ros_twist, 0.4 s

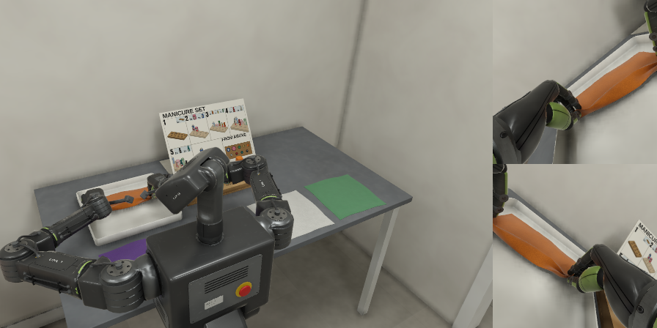R 632 -49 33, 41 3 -91, 91 6 41, 0, tips 15 38 125, 22 52 126, 4 49 126, -12 47 122, -28 49 110. L 634 157 36, 43 -2 -90, -90 6 -43, 0, tips 15 -42 122, 21 -54 125, 4 -53 124, -12 -50 122, -28 -52 109. Base. Camera -646 335 967, 72 -46 -51, -52 -85 5

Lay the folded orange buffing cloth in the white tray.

right_twist: {linear: {x: -0.013, y: 0.003, z: -0.013}, angular: {x: 0.00, y: 0.00, z: 0.00}}
right_gripper: {position: 0.000}
right_thumb: {thumb_x: 0.000, thumb_y: 0.000, thumb_z: 0.000}
right_index: {index_x: 0.000, index_y: 0.000, index_z: 0.000}
right_middle: {middle_x: 0.000, middle_y: 0.000, middle_z: 0.000}
right_ring: {ring_x: 0.000, ring_y: 0.000, ring_z: 0.000}
right_little: {little_x: 0.000, little_y: 0.000, little_z: 0.000}
left_twist: {linear: {x: -0.014, y: -0.001, z: -0.013}, angular: {x: 0.00, y: 0.00, z: 0.00}}
left_gripper: {position: 0.000}
left_thumb: {thumb_x: 0.000, thumb_y: 0.000, thumb_z: 0.000}
left_index: {index_x: 0.000, index_y: 0.000, index_z: 0.000}
left_middle: {middle_x: 0.000, middle_y: 0.000, middle_z: 0.000}
left_ring: {ring_x: 0.000, ring_y: 0.000, ring_z: 0.000}
left_little: {little_x: 0.000, little_y: 0.000, little_z: 0.000}
cmd_vel: {linear: {x: 0.000, y: 0.000}, angular: {z: 0.000}}
